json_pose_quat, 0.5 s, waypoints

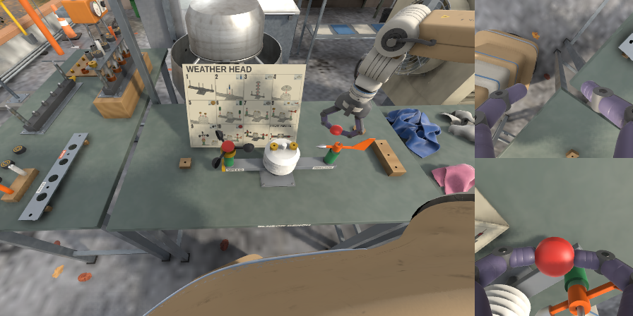R 379 -495 137, 5 0 -100, -87 -50 -5, 30, tips 0 -23 129, 0 23 128. L 322 407 253, 0 0 -100, 94 34 0, 56, tips 0 37 146, 0 -36 146. Base. Camera 84 -28 599, 55 -22 -81, -37 -93 0
{"right": {"position": [0.379, -0.495, 0.137], "rotation": [0.016, -0.865, 0.500, -0.022], "gripper": 0.030, "thumb": [0.000, -0.023, 0.129], "index": [0.000, 0.023, 0.128]}, "left": {"position": [0.322, 0.407, 0.253], "rotation": [0.001, 0.572, 0.820, 0.000], "gripper": 0.056, "thumb": [0.000, 0.037, 0.146], "index": [0.000, -0.036, 0.146]}, "base": [0.000, 0.000, 0.000]}

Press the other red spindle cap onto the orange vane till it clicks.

{"right": {"position": [0.327, -0.462, 0.185], "rotation": [0.011, -0.866, 0.500, -0.010], "gripper": 0.015, "thumb": [0.000, 0.000, 0.114], "index": [0.000, -0.009, 0.109]}, "left": {"position": [0.321, 0.407, 0.253], "gripper": 0.057}}
